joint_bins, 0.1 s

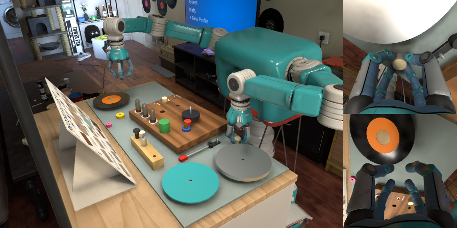R joints 103 56 -74 71 -77 100 57, 572 -265 139, 0 0 -100, -95 31 0, 31, tips 0 -22 123, 22 0 123, 0 22 123, -22 0 123. L joints 85 79 -67 141 -82 85 88, 320 251 24, 1 0 -100, 99 13 1, 18, tips 0 16 122, 16 0 122, 0 -16 122, -15 0 123. Torso joints 275. Base. Camera 823 894 584, -33 -81 -49, -91 41 -6

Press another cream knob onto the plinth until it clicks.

128 128 128 128 128 128 128 63 128 128 128 128 128 128 128 128 128 128 128 128 132 127 131 126 134 131 128 7 128 128 128 128 128 128 128 128 128 128 128 128 128 128 128 128
